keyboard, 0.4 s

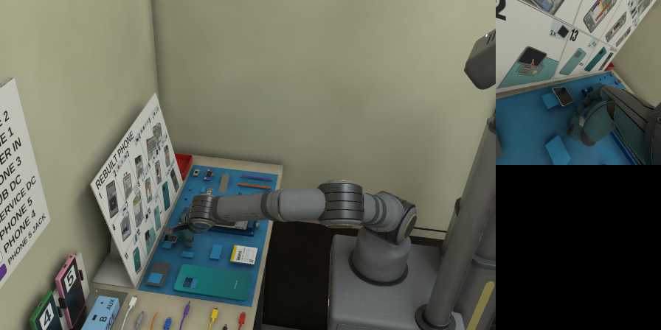R -136 930 983, -12 99 -4, -23 1 97, 2, tips 15 29 90, 15 50 92, 5 36 61. Base. Camera 928, 2 57 82, 100 -3 0

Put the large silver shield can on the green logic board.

> r5 x2 thumb 0 2 -1 index 1 -2 -1 middle 0 0 -4
